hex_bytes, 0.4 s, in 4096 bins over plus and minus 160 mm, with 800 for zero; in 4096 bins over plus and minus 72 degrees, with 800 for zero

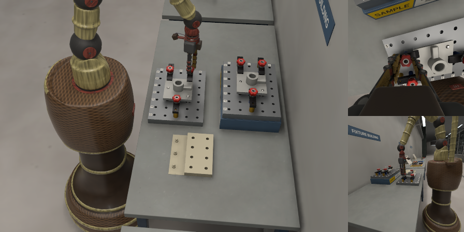R 75 1311 1499, -1 100 0, -29 0 -96, 37. Base. Camera 1427, 0 74 67, 100 0 0

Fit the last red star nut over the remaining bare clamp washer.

8028037FB8087FFD89CC2800800800
